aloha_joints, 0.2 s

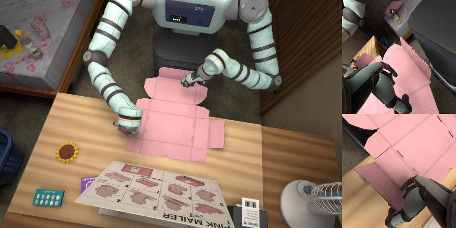R joints 71 35 -44 77 105 -136 6, 573 -204 790, -1 -73 -68, 1 68 -73, 34, tips 15 7 92, 13 72 92, 5 37 62. L joints 49 40 -42 139 98 -115 43, 328 70 805, -3 21 -98, -16 96 21, 34, tips 13 -8 92, 13 -71 93, 5 -37 62. Torso joints 155. Base. Camera 820 -4 1600, -39 -1 -92, -14 99 5
[0.849, 0.703, -0.732, 2.422, 1.714, -2.000, 0.757, 0.42, 0.013, -0.008, 0.092, 0.013, -0.071, 0.093, 0.005, -0.037, 0.062, 1.243, 0.608, -0.776, 1.341, 1.836, -2.370, 0.101, 0.43, 0.015, 0.007, 0.092, 0.013, 0.072, 0.092, 0.005, 0.037, 0.062, 0.155, 0.000, 0.000, 0.000]

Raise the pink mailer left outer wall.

[0.848, 0.703, -0.732, 2.422, 1.714, -2.000, 0.757, 0.42, 0.013, -0.007, 0.092, 0.013, -0.071, 0.093, 0.005, -0.037, 0.062, 1.172, 0.641, -0.662, 1.377, 1.825, -2.264, -0.019, 0.43, 0.016, 0.007, 0.092, 0.013, 0.073, 0.093, 0.005, 0.037, 0.062, 0.155, 0.000, 0.000, 0.000]
